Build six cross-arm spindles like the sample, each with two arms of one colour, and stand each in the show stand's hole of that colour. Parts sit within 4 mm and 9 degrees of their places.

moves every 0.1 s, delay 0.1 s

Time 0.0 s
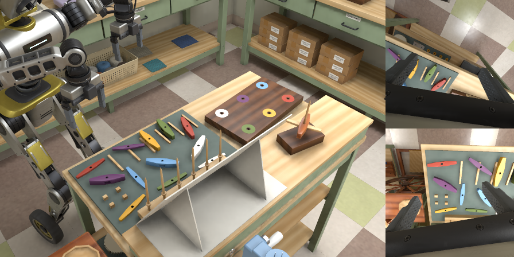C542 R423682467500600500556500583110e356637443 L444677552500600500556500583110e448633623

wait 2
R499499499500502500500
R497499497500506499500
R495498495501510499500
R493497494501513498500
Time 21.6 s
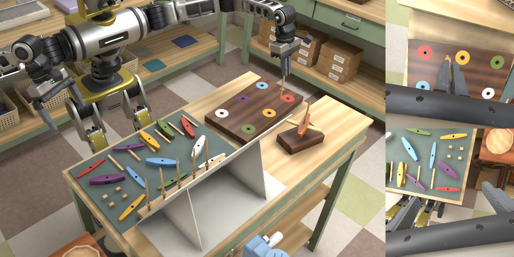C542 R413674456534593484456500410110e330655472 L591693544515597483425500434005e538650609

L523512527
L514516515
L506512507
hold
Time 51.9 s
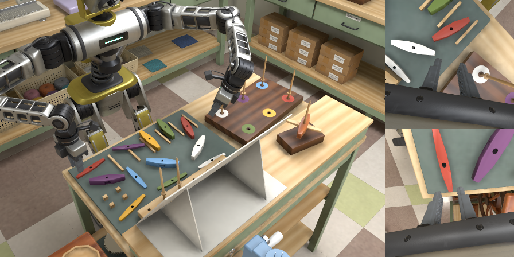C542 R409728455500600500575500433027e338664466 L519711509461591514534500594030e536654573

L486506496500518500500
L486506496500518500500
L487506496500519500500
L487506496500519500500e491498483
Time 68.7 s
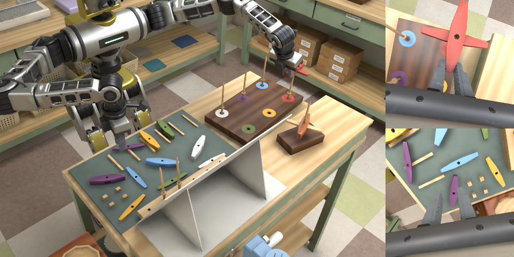C542 R447704458500600500548500412026e375654454 L593698547529590532573501431016e537643589

L499524503
L500529509e505515509
L500532508
L500532503
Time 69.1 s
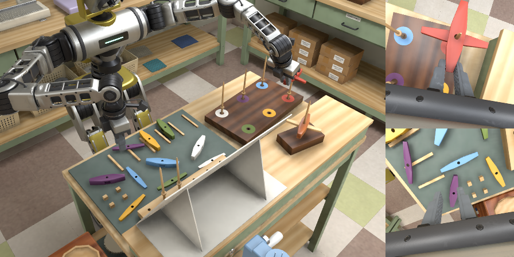C542 R447704458500600500548500412026e375654454 L593708549529590533573501431016e538647591

L499529500
L499524499
L500518499
L500512499
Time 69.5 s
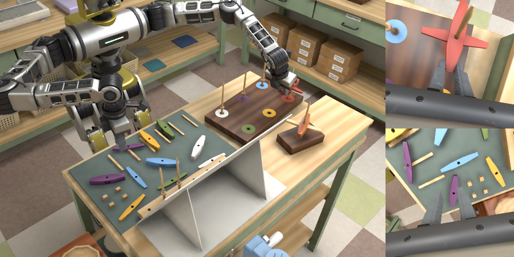C542 R447704458500600500548500412026e375654454 L592720549529590532573501431016e539652590

hold
L500501500
hold
hold
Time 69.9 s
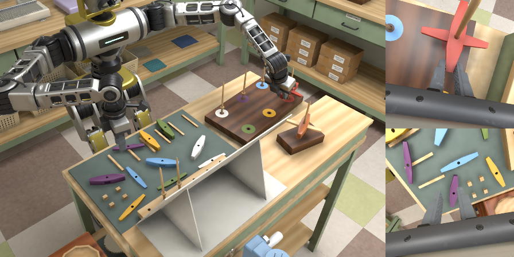C542 R447704458500600500548500412026e375654454 L592723549529590532573501431016e539654590

L500500500500500500513
hold
hold
hold
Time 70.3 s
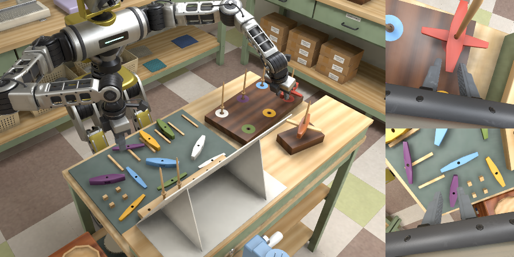C542 R447704458500600500548500412026e375654454 L592723549529590532573501431030e539654590

R501502493500498500500 L500492500
R502505481500495500500 L499479499
R502508469500490500500 L493472491500505500500
R503511458500487500500 L483474479500512500500
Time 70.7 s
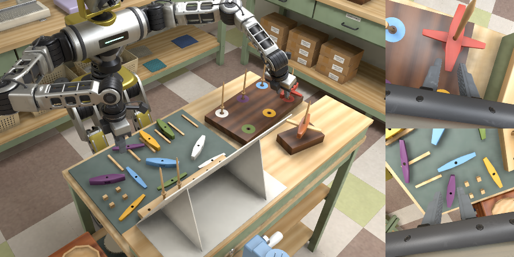C542 R447705454500600500551500414026e375654454 L592719549529590532573501431029e539652590

R504512452500485500500 L475480470500517500500
R504513451500485500500 L472485467500518501500
R504512451499485500500 L472489467500518501500
R505512452499485500500 L472491467500518500500
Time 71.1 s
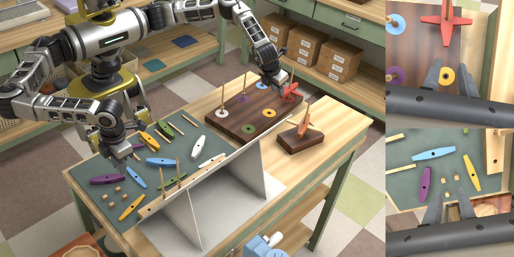C542 R449710435500600501568501426026e379657454 L583710538535590525556501417029e538647590

R504510458499486499500 L472492466500519500500
R503509466499489499500 L472493466500519501500e496492486
R502505478499493500500 L471493466500519501500e495491485
R501502490 L471493466500518500500e494491485
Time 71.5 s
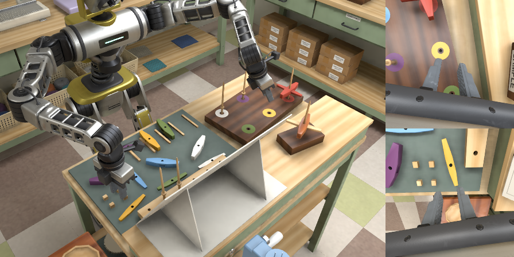C542 R450715417500600500581500441026e388660454 L571706523540590514531501405029e537644585

L471493466499518500500
L471492466499518501500
L471493466500519501500
L471493467500519501500
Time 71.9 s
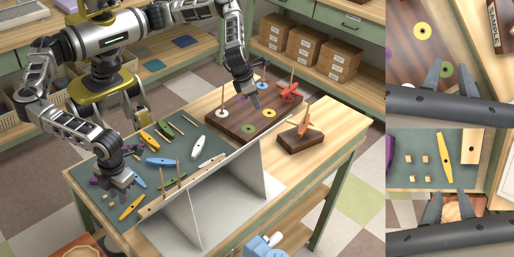C542 R450715414500600500582500443026e390660454 L559703508543590502504501400029e534641578

L471493467500519500500
L471493466500518500500
L471493466500518500500
L470492467500519501500
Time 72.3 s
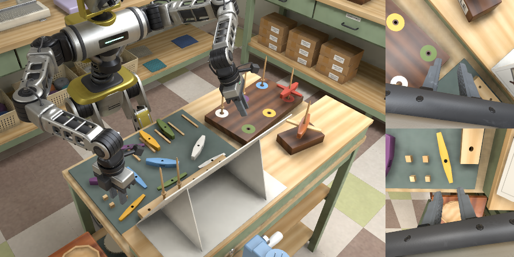C542 R450715414500600500582500443026e390660454 L546700494541591491476501403029e531640570

L470492467500519501500
L470493467499519500500
L470493467500518500500e486497479
L470492466500518500500e484497478
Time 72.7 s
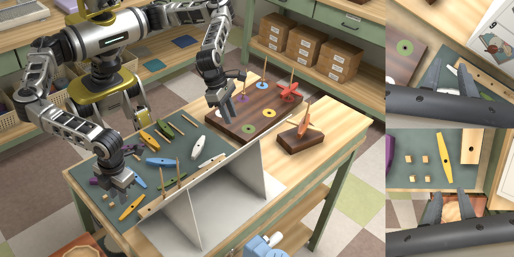C542 R450715414500600500582500443026e390660454 L533697480537591480450501413029e527640561

L470492466500519500500
L470493467500519501500
L470493467500518501500
L469493467499518500500
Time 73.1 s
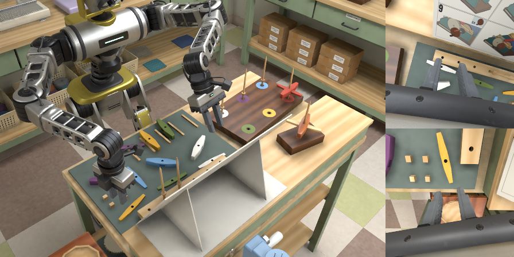C542 R450715414500600500582500443026e390660454 L520694465529591471428501430029e520640551

L469493467499519500500
L469493468500519500500
L469494468500519500500
L469496467500518500500
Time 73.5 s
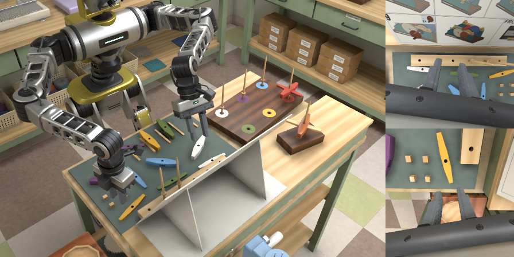C542 R450715414500600500582500443026e390660454 L507690451520591464412501453029e510642541

L472502470500517501500
L476513475500515501500
L484523483499510500500
L492530492
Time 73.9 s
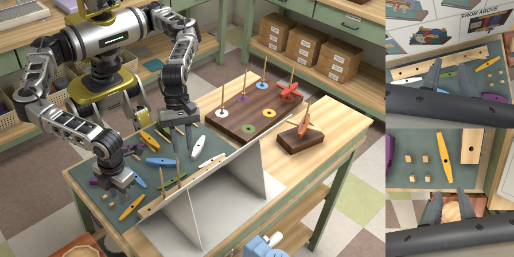C542 R450715414500600500582500443026e390660454 L495692438509592461403500476029e496648531

L499532498
L501530500500500500500
L500522500
L500510500
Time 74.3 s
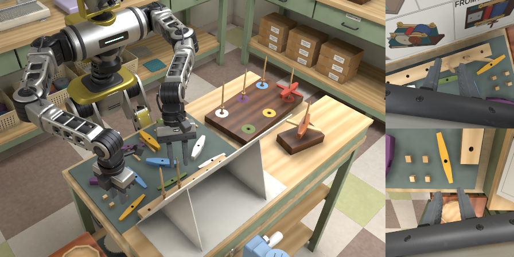C542 R450715414500600500582500443026e390660454 L493705436508591460402500480029e496654530

hold
L500500501
hold
L500500500
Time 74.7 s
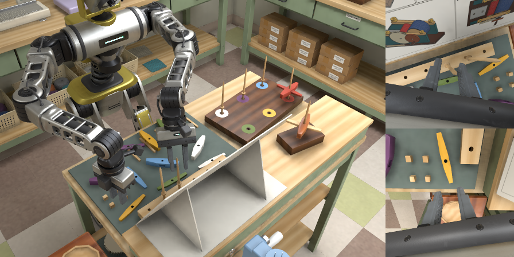C542 R450715414500600500582500443026e390660454 L493708436508591460402500480029e496656530

L500500500500500500471
L500500500
hold
hold
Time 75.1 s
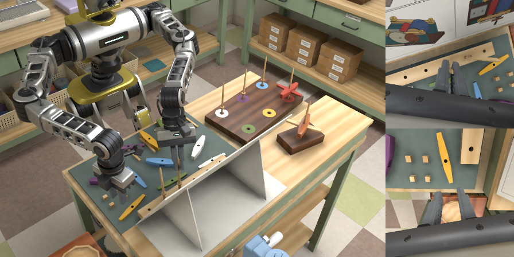C542 R450715414500600500582500443026e390660454 L493708436508591460402500480005e496656530

R501507500 L500492500
R501520500 L500479500
R500528500 L506472507500499500500
R500528500 L518473520500497500500
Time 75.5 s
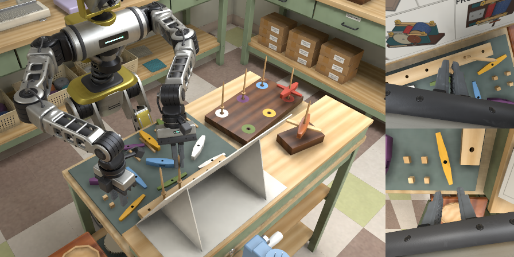C542 R451719415500600500582500443026e390662454 L493704436508591460402500480005e496654530

R500521500 L530480531500495500500
R500510500500499500500 L535488538500494500500
R500502499 L536495540500494500500
L537497541501494500500
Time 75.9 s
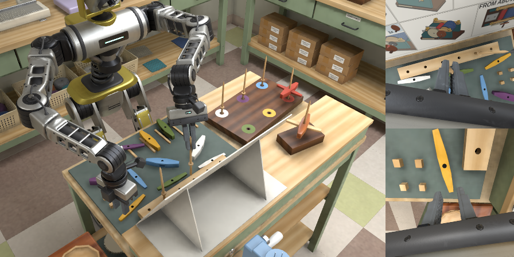C542 R451728414500600500583500444026e391666454 L504695448511591460404500474005e511646541

L537499541501493501500
L537499541501493501500e528493539
L537499541500494500500
L537498541500494500500
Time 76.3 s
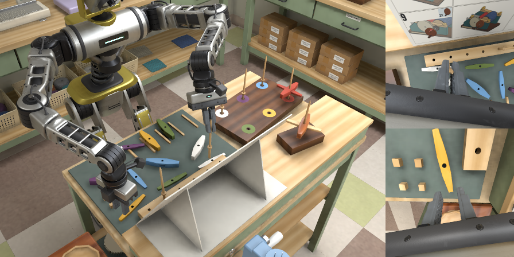C542 R451728414500600500583500444026e391666454 L519694465514591462406500465005e525643557

L537499541501493500500
L537499540501493500500
L536499540501494500500
L536499541500494500500
